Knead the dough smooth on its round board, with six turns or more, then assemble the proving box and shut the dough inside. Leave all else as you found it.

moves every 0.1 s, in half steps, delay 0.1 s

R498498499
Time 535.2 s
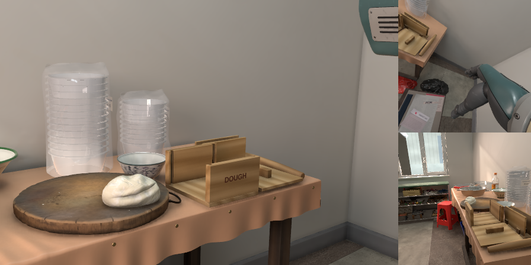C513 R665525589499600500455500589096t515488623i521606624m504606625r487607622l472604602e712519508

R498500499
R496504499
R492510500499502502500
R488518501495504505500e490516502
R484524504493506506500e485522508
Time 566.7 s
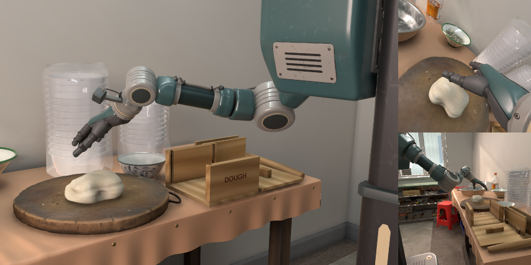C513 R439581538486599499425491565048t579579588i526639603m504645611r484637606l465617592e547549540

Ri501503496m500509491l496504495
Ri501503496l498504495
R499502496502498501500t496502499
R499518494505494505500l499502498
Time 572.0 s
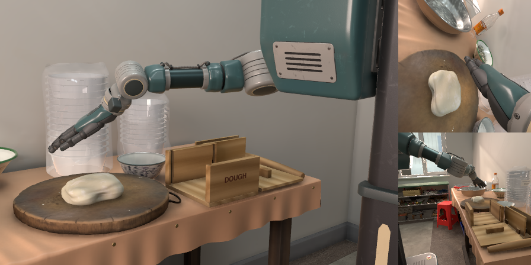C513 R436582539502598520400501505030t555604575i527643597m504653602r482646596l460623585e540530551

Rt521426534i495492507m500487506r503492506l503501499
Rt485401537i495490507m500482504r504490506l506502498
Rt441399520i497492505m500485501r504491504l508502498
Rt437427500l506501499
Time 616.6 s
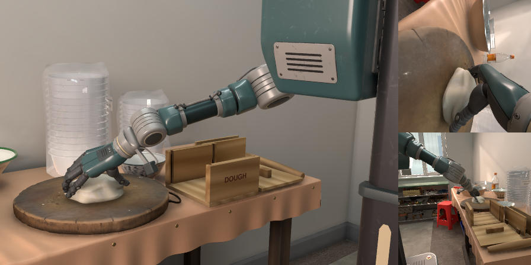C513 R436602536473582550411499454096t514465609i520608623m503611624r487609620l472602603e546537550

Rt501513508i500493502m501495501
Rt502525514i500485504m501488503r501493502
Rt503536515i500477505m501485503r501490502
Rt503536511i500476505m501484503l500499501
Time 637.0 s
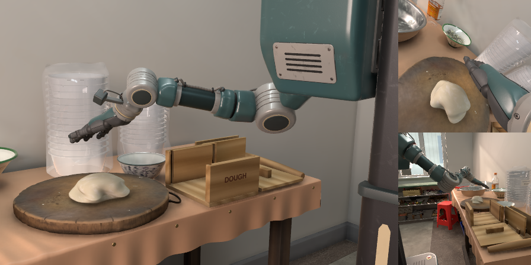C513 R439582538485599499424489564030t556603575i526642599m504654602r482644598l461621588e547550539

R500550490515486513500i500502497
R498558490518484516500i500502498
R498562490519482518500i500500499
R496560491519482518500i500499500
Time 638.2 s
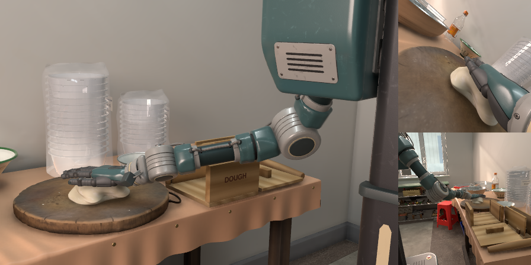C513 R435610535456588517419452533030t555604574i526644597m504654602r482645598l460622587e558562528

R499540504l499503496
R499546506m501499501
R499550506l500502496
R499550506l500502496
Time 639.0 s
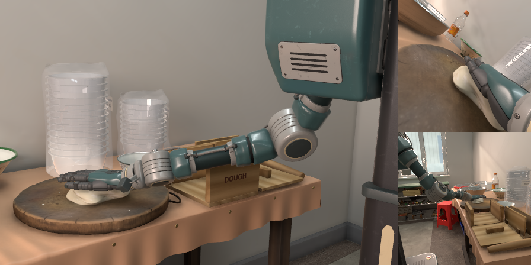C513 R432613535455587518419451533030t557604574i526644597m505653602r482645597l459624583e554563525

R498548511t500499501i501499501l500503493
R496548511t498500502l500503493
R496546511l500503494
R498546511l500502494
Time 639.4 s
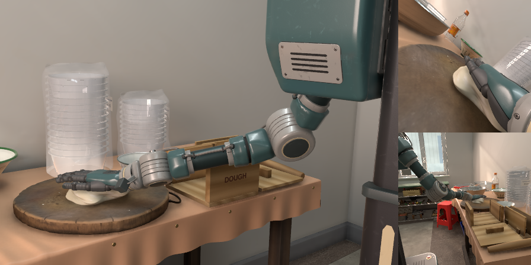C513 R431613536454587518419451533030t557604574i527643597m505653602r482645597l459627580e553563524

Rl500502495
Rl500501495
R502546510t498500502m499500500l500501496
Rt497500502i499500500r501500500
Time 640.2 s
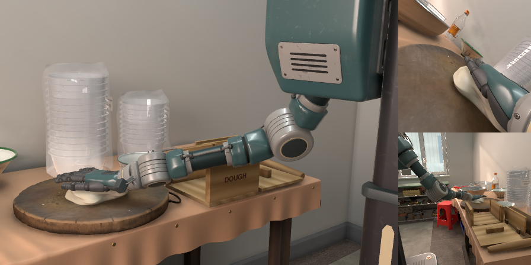C513 R430613536455587518419452533030t556604574i526644597m504653602r483645597l459626578e552563524

R499484515499496486500t499500501l500498504
R500448510500494482500l500499504
R501420506502490475500r499500500
R510420500503486470500t501500499l501498503e481428576
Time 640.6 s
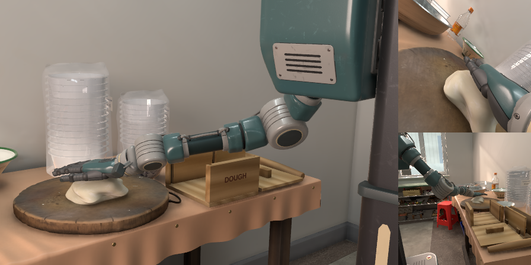C513 R431603538467593517411463528031t556603576i526644596m505653602r483645597l460624584e551554537

R516434498503484470500l500499501e480428564
R516444498503484469500t500501499m500500499l500499500
R516446498503484469500
R516450500503482469500m500500499
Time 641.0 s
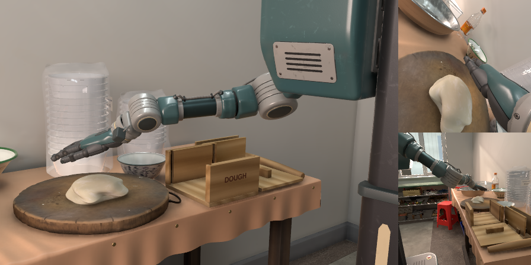C513 R435592538484597518403481517030t557603575i526644596m505652604r482645597l460623585e548543546

R514454499504484472500t498501500m500499500
R512460497503486477500t497501500m500499500
R509472496502490483500t501500500m500499500
R503486497500496492500m500505494
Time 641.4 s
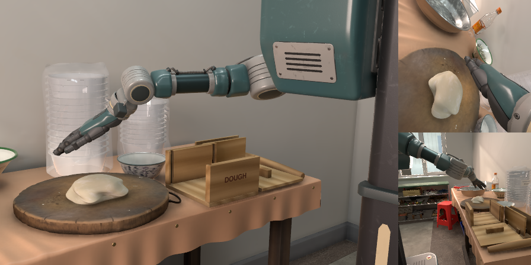C513 R439583539501598520400500506027t554604574i526644596m505648609r482645597l460622585e544532552

Rt501500500
Rt501500500
hold
Rt503499500i500499501
Rt520484506i499497503m500501497
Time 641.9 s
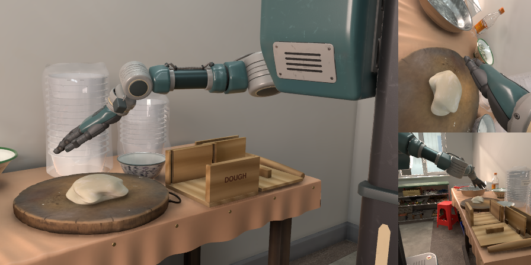C513 R439582539503598520400502505029t557603574i526644596m505650606r482645597l460622585e543530552

Rt529454522i497492507m500495501r502497503l501501500
Rt515421536i496489509m499486502r503495504l505500501
Rt476400536i496490507m499481504r505489506l508500501
Rt435402514i497493504m500487499r504489504l508501499
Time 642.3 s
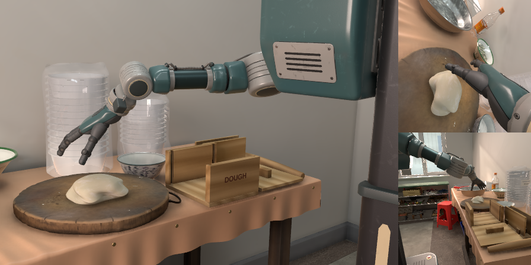C513 R439582539503598520400502505089t578531610i522633605m504636610r485639602l464623585e543530552

Rt441433497
Rt462465489r501497501
Rt486488492m500500499l501501499
Rt498496496
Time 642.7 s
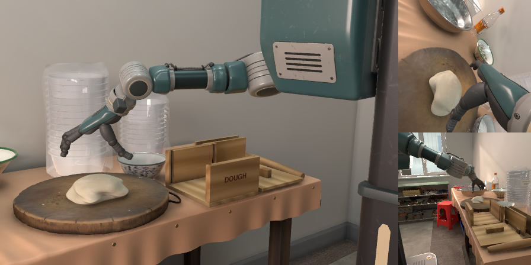C513 R439582539503598520400502505096t518464609i521629607m504631608r488631604l469624584e543530552

Rt498499498
R501500498502498500500t498500499
R501502496509492502500
R501506494513484503500
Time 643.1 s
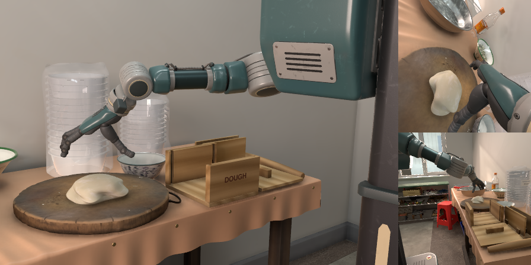C513 R439583539502597522400501502096t516464606i521629607m504631608r488631605l469625583e543531552

R503510493517476504500
R504512493522474505500
R504514493522474505500
R504514493522472505500
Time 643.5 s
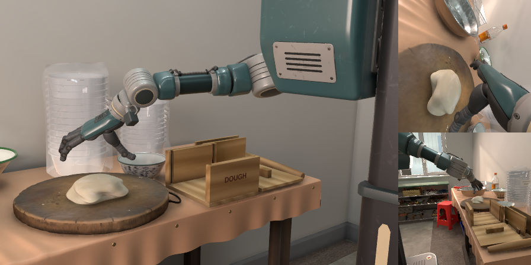C513 R439585538493593536401499484096t515464606i521629607m504631608r488631605l469625583e545531553

R503512493522472505500e508494508
R502516491520472506500
R503520493522474505500
R505534495519476504500
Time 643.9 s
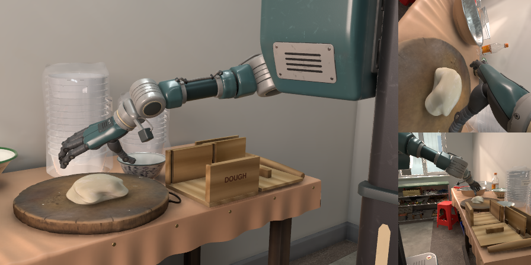C513 R439588537482587546406498465096t515464606i521629607m504631608r488631605l469625583e547531554

R503554495513484503500
R503566497506492501500t500504504i500496504m500495504r500494505l501497504
R501558496502496500500t500510509i500490509m500489509r500489509l503492509
R501540498t500511510i500488510m500488510r500487510l503491510
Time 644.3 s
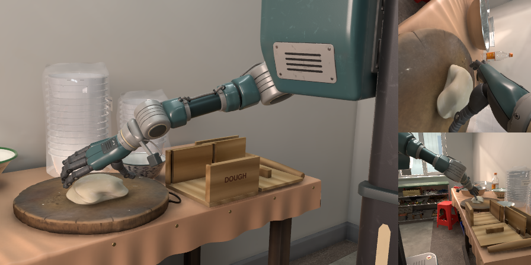C513 R440599537475583551410500456096t515466608i521628609m504628610r488628607l470624585e548535552

R501520498t500509507i500487509m500488509r500487509l502490510
Rt500507504i500486509m500487508r500487508l501489509
Ri501486508m500486507r500487506l500489509
Rt501507504i501484508m500485506r500488504l500490507
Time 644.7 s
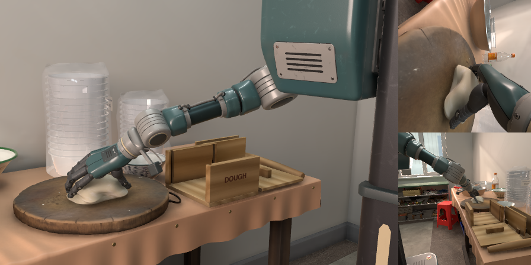C513 R439602537474582550411499455096t515474616i520615620m504615622r488611620l472609599e548538550

Rt500503502i501494502m500485503r500488502l500490506
Rt500494496m501491502r500490501l500491505
Rt500513504i501487504m501495501r500497501l500499501
Rt501528508i500478507m501491502
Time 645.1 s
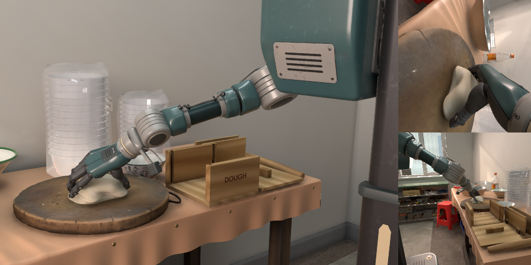C513 R439602536473582550411499455096t515473615i520612621m503609624r487602621l472598606e548538550

Rt502542510i500471508m501486502
R505508505500504498500t502538507
R503508505496510499500t503535504i501476504r500497500l500501500
R504508507492516500500t502538502i501474502m500486501r500492500l500496502
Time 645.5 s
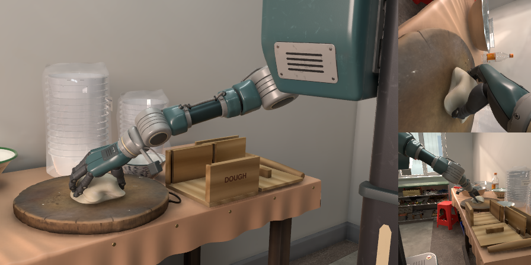C513 R439602536473583549410497456095t513491623i519600626m504602625r487603622l472600605e548538550

R504506507486520501500t503542502i501469498m500480499r500489500l500493503
R503506505484524502500t504543502i500470497m500481499r500485500l500489504
R501504504484524504500t505542501i500474497m500484499r500487500l500491503
R500502502482524504500t506541498i500477497m500487499r500488500l500493501
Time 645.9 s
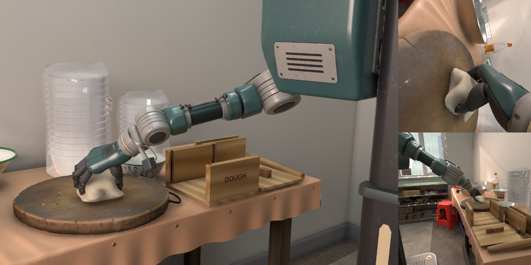C513 R440601537479587544405492470073t510501625i521586626m504590625r487594621l472591608e550540549

R500502502482524504500m500488499r500493501l500496500
R500500500483524506500t508539497i499479497m500488499l500497500e504512493
R500498500481524509500t508538496i499479497m500488499r500494500l500497500
R500496500479526507500t509537495r500495500
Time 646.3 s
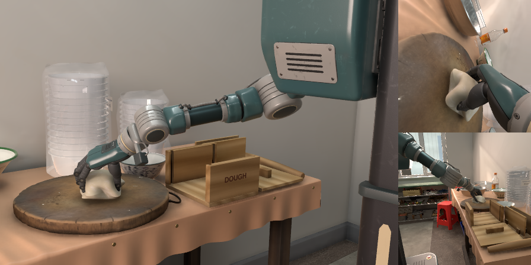C513 R440601538483592536402487487063t507506626i521582626m504586625r488591622l472586609e550543547

R500492500477528507500t509536494i500480496m500489498r500495500l500496500
R500490498478530509500t509535494i500480496m500489498r500494500l500496501
R500486498478532509500t508535493i500479496m500488498l500495501
R500484498476532510500t508535492i499479496m500487498l501494501
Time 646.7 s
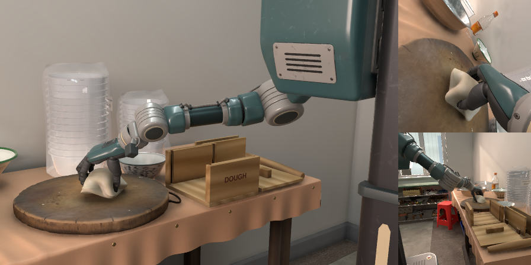C513 R440600538485596524402482510054t509512625i521579625m505583625r488589622l472584609e552546545

R498482499476530510500i499478496m500487498r500494500l501493500
R500484498477530507500t506536489i499475494m500484497l501490500
R500486500477530507500t505532491i500476495m500484497l500488500
R500488502477530507500t503525494i500481496m499486498l500498500
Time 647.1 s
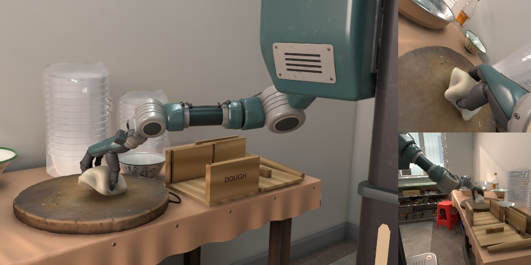C513 R439597538483598508409481538044t514516624i521573625m505577625r488586622l472578609e553551541

R500492502477530507500t502517497i500486498m499489499l501498500
R502500500477530507500t502517497i499489498m499492499
R502502500479530507500t502513499i499495499m500496499r500496500l500499500
R502502500479530505500t502508500i500501500m500500499r500493500l500500501e496510484
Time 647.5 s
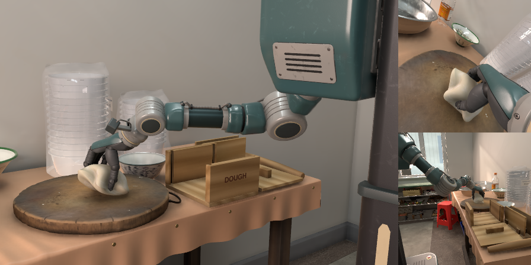C513 R439596538479598497419484557049t513510624i521573625m504576626r488585622l473579609e553554538

R504504499477530506500t502507500i500503500m500501499r500492500l500501500
R504510499477530506500t503514499i500493499m500495499r500499500l500493500
R504518499477532506500t504530496i500483497m500489498r500497500l500490500
R506524499477530506500t506544491i499475495m500484497r500495499l499497500
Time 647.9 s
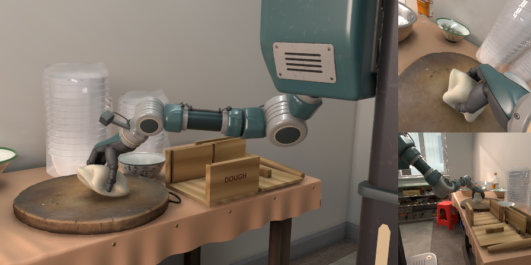C513 R439597539473595486434492575058t512506624i521578626m504580626r488586622l473580609e553556534

R507528496481524505500t506548487i499475493m500484496l499496500
R509526496486516501500t506538491i499482496m500490498r500498500l499499500
R509522496t504508500i500505501m499509501r499509501l499507499
R509518496t504476501i500530501m499524502r499521500l498520495
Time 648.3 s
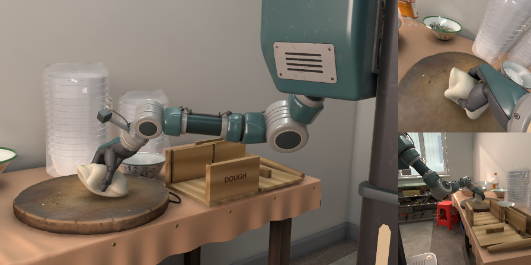C513 R438598539466592481445497584043t512518624i521574625m505578625r489588621l474584608e553559530

R509516496495504497500t504469498i500535497m499528500r499519499l499519495
Rt504468495i500529494m499528497r499515498l499516493
R506508499t502480495i500518493m498523495r499508498l499510495
R502490501501498496500t500493498i500504498m497517495l499504497
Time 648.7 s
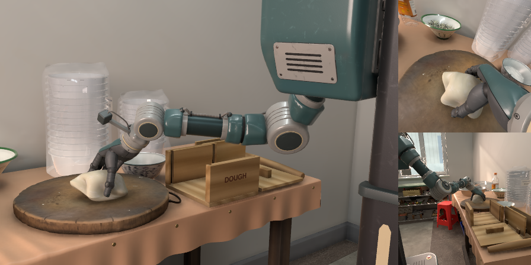C513 R439599538467592480447499584096t515486622i521609622m505608625r488608620l473605602e553560530

R500462498507490494500t500501500i500498501m499501499r500501500l499502499
R497446495514484490500t499503501i500495502m500494502
R497442495520480487500r500499501e481470531
R497444495522478487500l499502499e479466532
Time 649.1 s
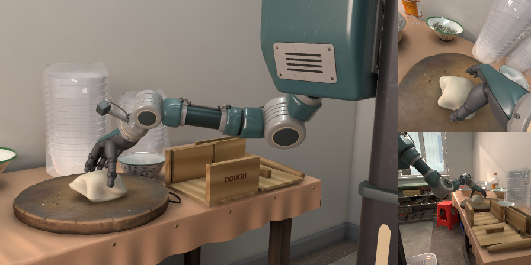C513 R439590538475596486438495578096t515484621i521609622m504611623r488611620l472607601e551556534

R497454497522476487500m500498500
R497464495520478487500m500499500l500501499
R499472496516482490500
R499480496511488493500
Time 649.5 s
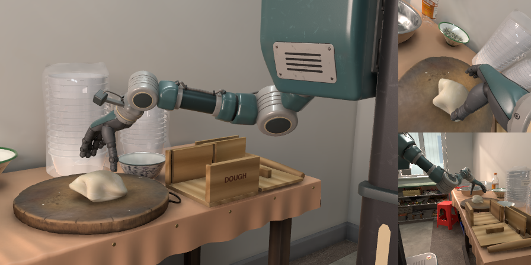C513 R439582538484599496427491568096t515485621i521608622m504610623r487610620l472607601e548551538

Rl500501499
hold
Rl499502499
Rl499502499
Rt505503501i500503499l499501499
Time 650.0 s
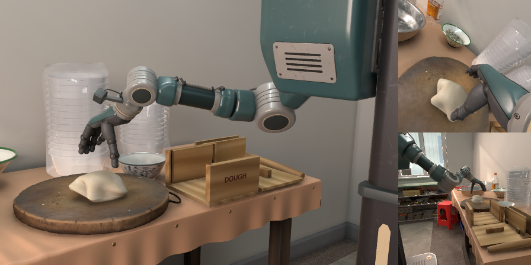C513 R439581538486599499424490565096t515485621i521608622m504610624r487610620l473605602e547549539

Rt532522503i501510496m500507499r500503499l500501499
Rt557553492i503522487m500522495r499512495l498503498
Rt556581472i505529478m501534487r497525486l494508494
Rt520593454i504522482m501533481r496523486l490514488
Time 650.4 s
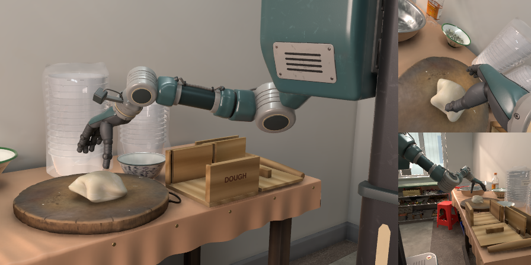C513 R439581538486599499424490565096t546503624i522619618m504618623r487614619l472607601e547549539

Rt486573459m501518488r496522483l491511489
Ri501506494m500509491r498512490l494507493
Rt486515491m500505495r499507493l497504495
Rt493505498r500503497l498503496
